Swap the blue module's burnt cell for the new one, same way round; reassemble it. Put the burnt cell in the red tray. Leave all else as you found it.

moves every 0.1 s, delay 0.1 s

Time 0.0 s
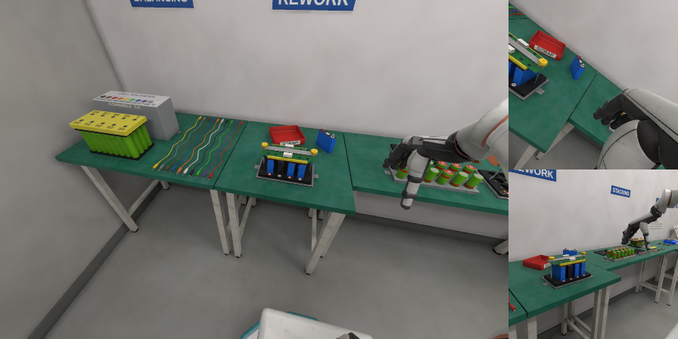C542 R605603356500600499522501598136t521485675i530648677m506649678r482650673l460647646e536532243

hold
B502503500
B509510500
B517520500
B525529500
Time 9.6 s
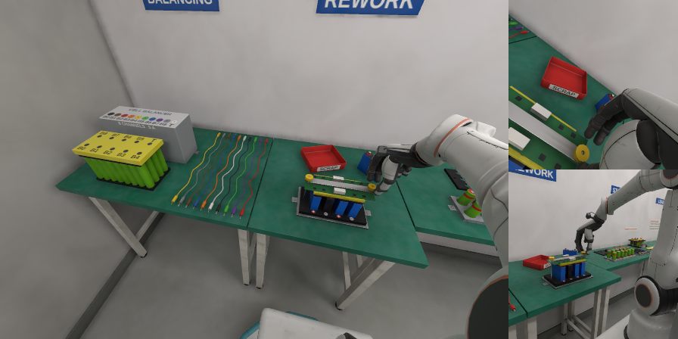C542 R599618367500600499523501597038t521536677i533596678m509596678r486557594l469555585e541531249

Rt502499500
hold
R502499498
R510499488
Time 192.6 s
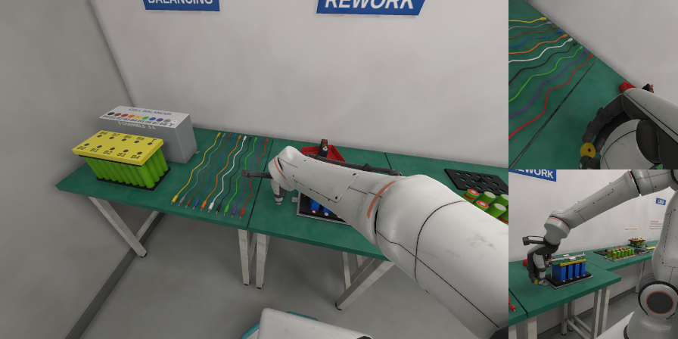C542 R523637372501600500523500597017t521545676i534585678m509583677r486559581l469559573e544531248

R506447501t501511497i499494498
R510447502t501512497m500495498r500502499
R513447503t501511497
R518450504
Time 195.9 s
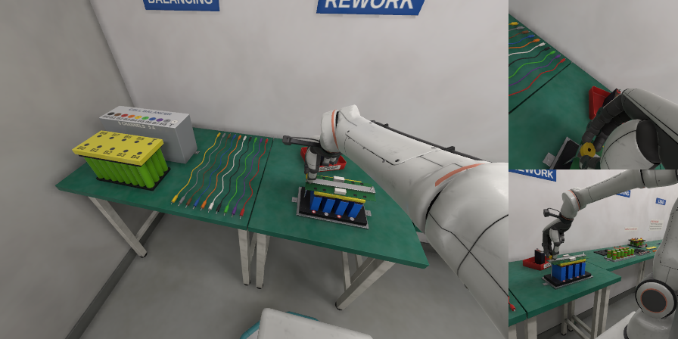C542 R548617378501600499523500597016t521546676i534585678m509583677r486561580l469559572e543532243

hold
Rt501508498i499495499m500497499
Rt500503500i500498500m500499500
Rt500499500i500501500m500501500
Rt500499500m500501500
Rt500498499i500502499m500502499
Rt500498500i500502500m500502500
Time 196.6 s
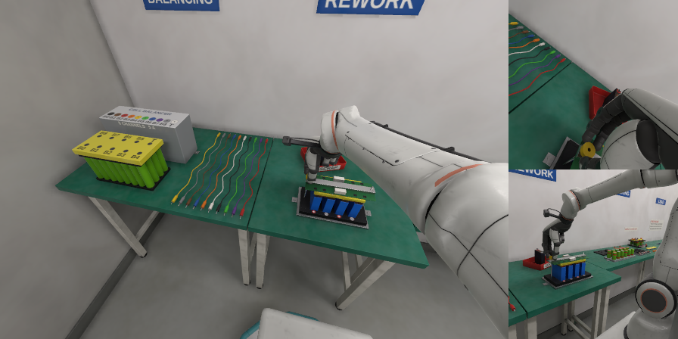C542 R548617378501600499523500597020t521544676i534586678m509584678r486561580l469559572e543532243

Rt500494500i500506500m500508500r500499502l500499502
Rt500493500i499509500m500512500r500496505
Rt500495500i500507500m500509500r500497509l501497507
Ri500503500m500504500r500500506l501499504
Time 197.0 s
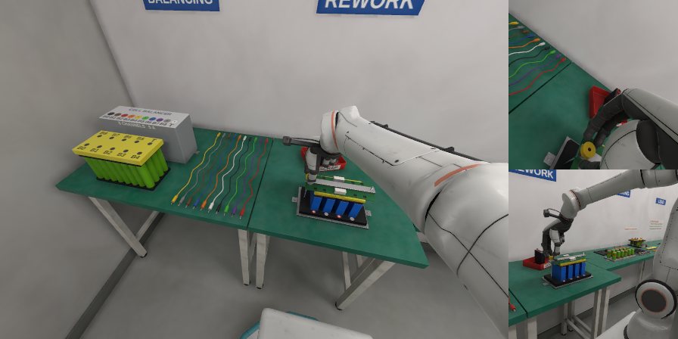C542 R548618378501600499523501597035t521538676i534594678m509595677r486558583l469558574e543532243

Rr500500504l502497505
Rr500500503l501498504
Rl501498504
Rr500500503
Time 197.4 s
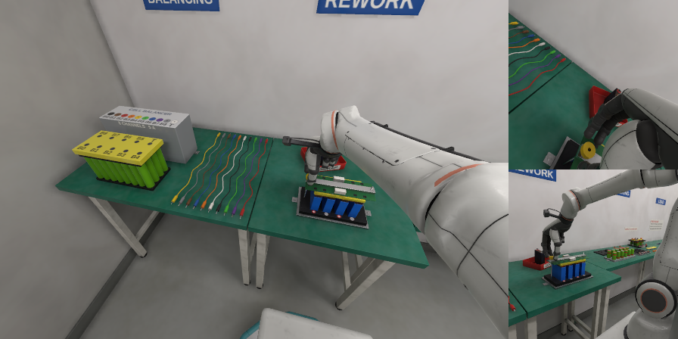C542 R548618378501600499523501597038t521537676i534596678m509596677r486557590l470555581e543532243

Rr500500503l500501502
R498500499
R487499494l500501502
R480498489
R505498487
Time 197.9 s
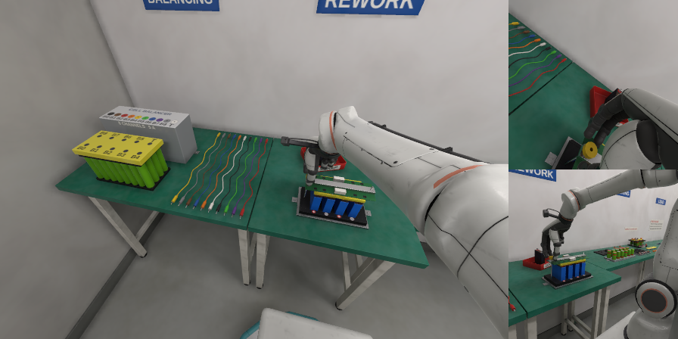C542 R546618377501600499523501597038t521537676i534596678m509596677r486557593l470555584e543532242

R533500490m500495499
R536500508m500491498
R518501527m500497500
R486500529i499498500m500500501
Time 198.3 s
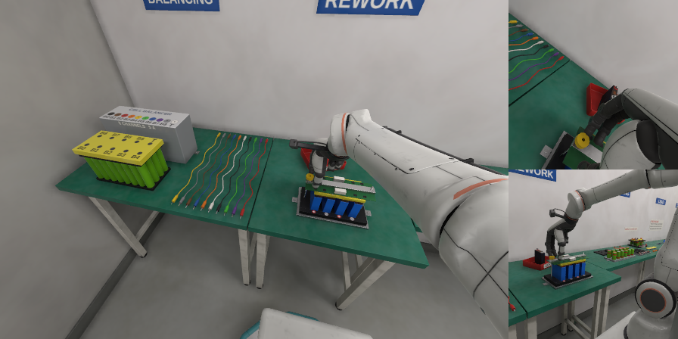C542 R553617376500600500523500597038t521537676i534597678m509595678r486557593l470555585e542532241

R462500516500500499500m500501500
R464499490t507503500m500501500
R482499472t510510500
R516499470t503503500
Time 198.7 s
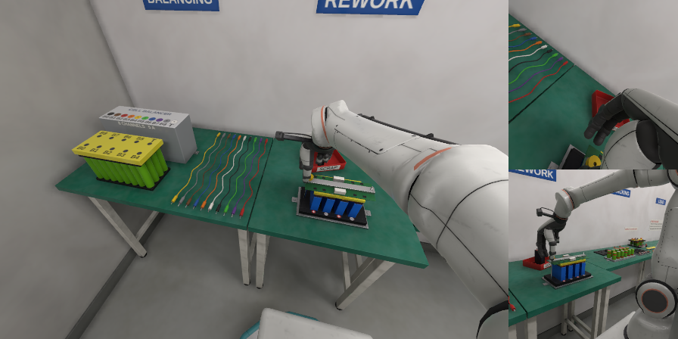C542 R543617381502600498523501597040t520535676i533595678m509596678r486557593l470555585e544531247

R540499484t500501500
R538501508t499499500m499493498
R519501527
R486501529
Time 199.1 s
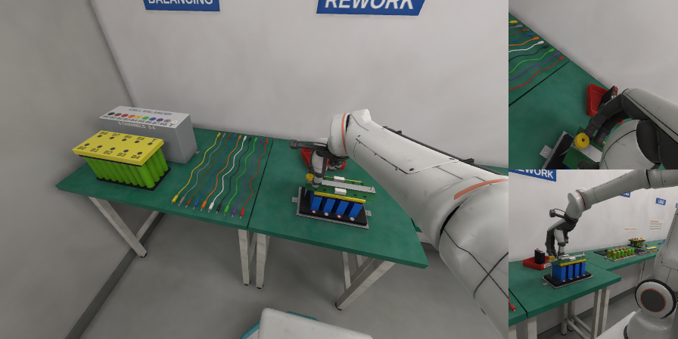C542 R553617376501600500523500597038t522537676i534597678m509596678r486557593l470555585e542532241

R462500515
R463499490
R482499472t509510499
R516499470t502503500
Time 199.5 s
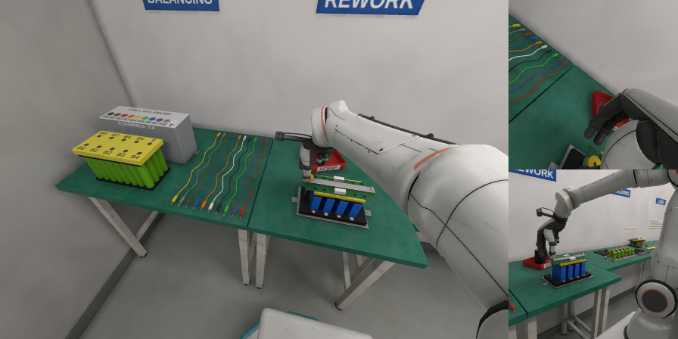C542 R543617381501600499523501597040t520534677i533595678m509596678r486557593l470555585e544531247

R540499484t500501500
R537501508m499493498
R518501527
R485500528
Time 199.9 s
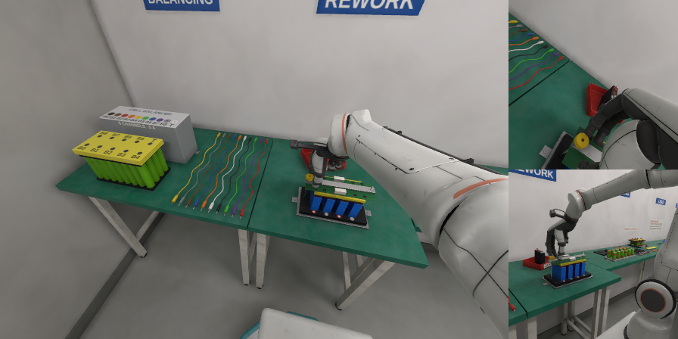C542 R553617376501600500523500597038t522537677i534597678m509596678r486557593l470555585e542532241

R462500515
R463499490
R482499473t510509499
R517499471t502503500
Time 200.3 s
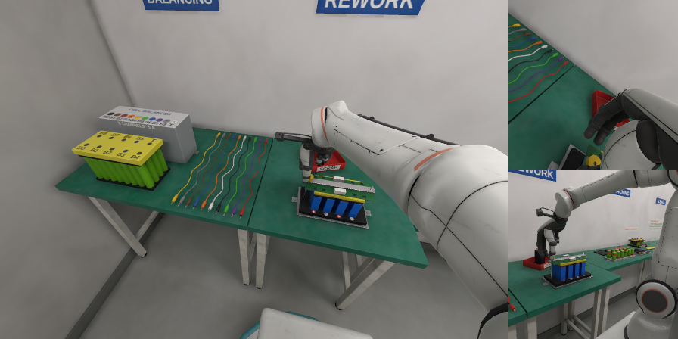C542 R543618381502600498523501597039t520535677i533595678m509596678r486557593l470555585e544531246

R540500483t500501500
R538502507t499499500
R519501526t499499500
R485500528
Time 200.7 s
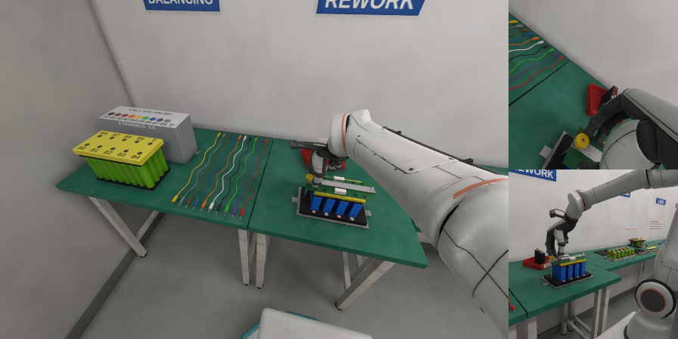C542 R553617376501600500523500597037t522538676i534597678m509596678r486557593l470555585e542532241

R462500515
R464499490
R483499472t509510499
R516499470t502503500
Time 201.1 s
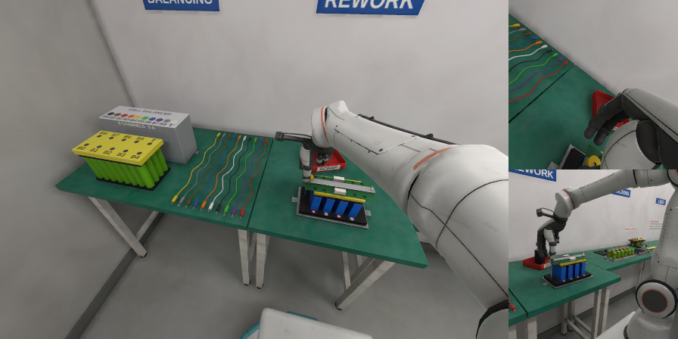C542 R543618381502600498523501597040t520535677i533595678m509596678r486557593l470555585e544531247

R539500483
R536501507
R519501527
R486500529t499500500
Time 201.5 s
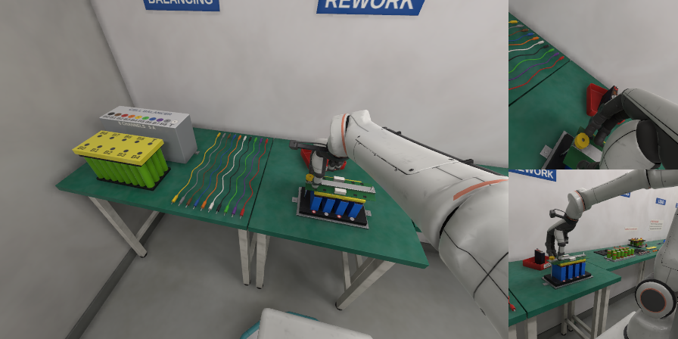C542 R553617375501600500523500597038t522537677i534597678m509596678r486557593l470555585e542532241

R462500516
R463499490t506503500
R482500472t512509499
R516500470t503503499
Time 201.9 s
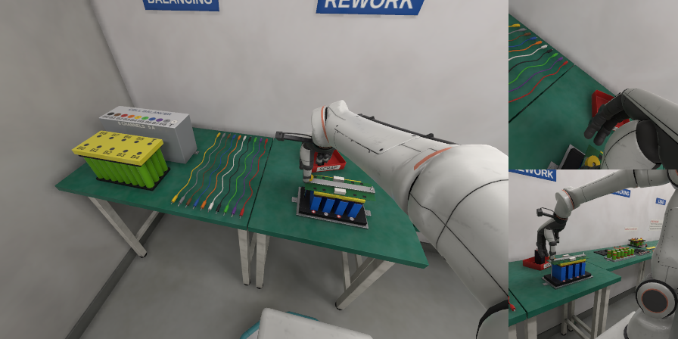C542 R543618381502600498523501597040t519535677i533596678m509596678r486557593l470555585e544531247

R539500484
R537501507t499499500
R518501527
R485500529
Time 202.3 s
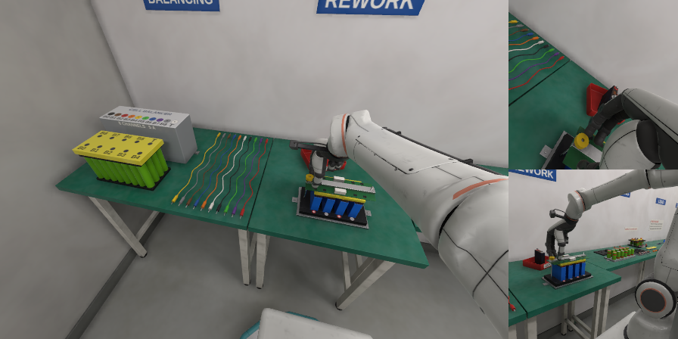C542 R553618376501600500523500597037t522538676i534597678m509596678r486557593l470555585e542532241

R461500514
R463499490
R483501472t511509500
R516500470t502503500
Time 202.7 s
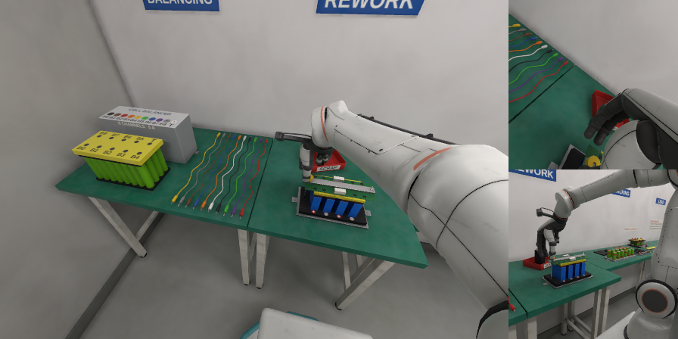C542 R543618381502600498523501597040t520535676i533595678m509596678r486557593l470555585e544531247

R540499483t500501500
R537501507
R518501527t499500500
R485500529
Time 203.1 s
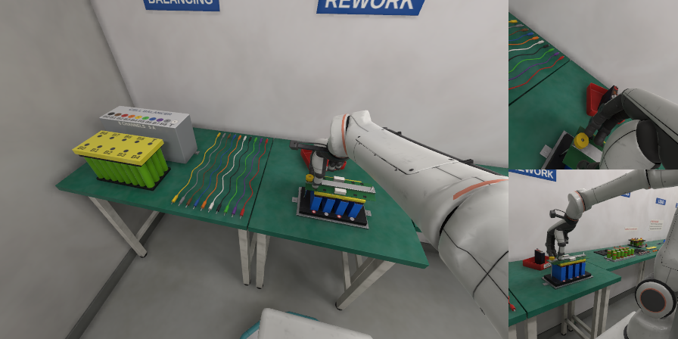C542 R553618375501600500523500597038t522537676i534597678m509596678r486557593l470555585e542532241

R461500515
R463499490
R482500472t511509500
R516499470t503503500
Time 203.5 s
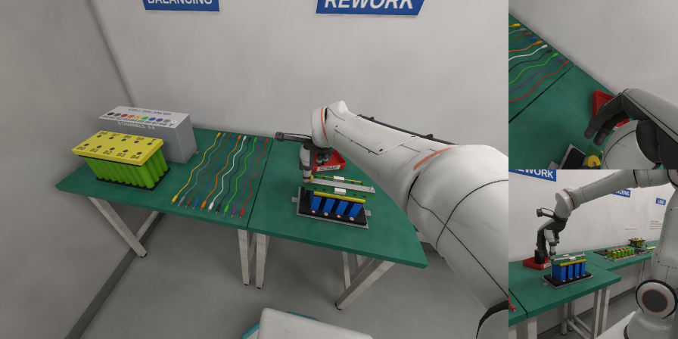C542 R543618381502600498523501597039t520535677i533596678m509596678r486557593l470555585e544531247

R539499484t500501500
R537501507t499499500
R518502527
R486500529
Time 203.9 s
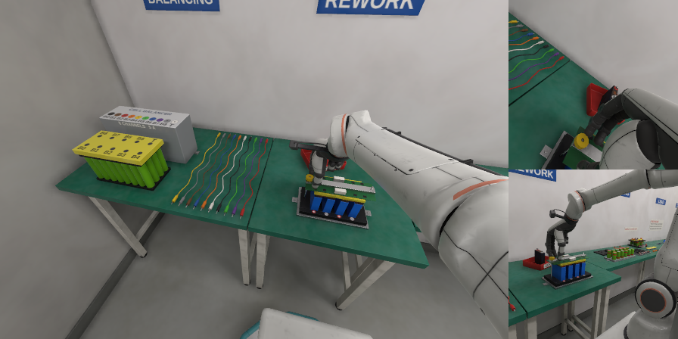C542 R553618376501600500523500597038t522538677i534597678m509596678r486557593l470555585e542532241

R462500515
R463499490
R482500472t510510499
R516499470t502504500
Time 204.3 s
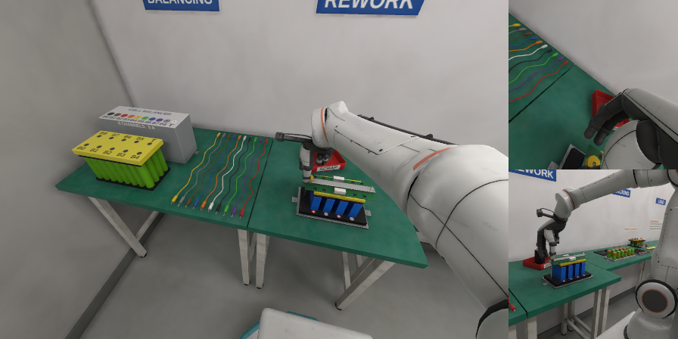C542 R543618381502600498523501597040t520534677i533596678m509596678r486557593l470555585e544531247

R539499483t500501500
R537501507
R519501525
R495500517
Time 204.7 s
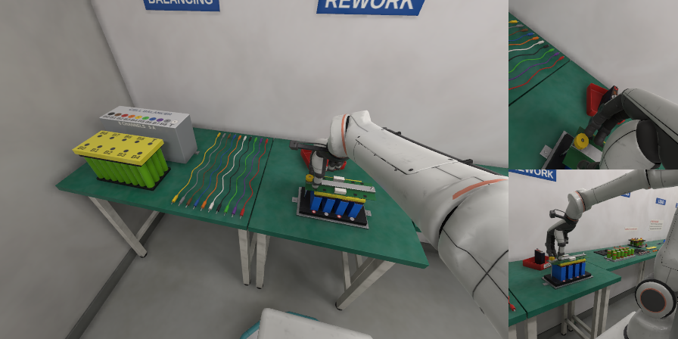C542 R553618376501600500523500597037t522538677i534597678m509596678r486557593l470555585e542532241

R479500497
R482499491
R494499496t501500500
hold
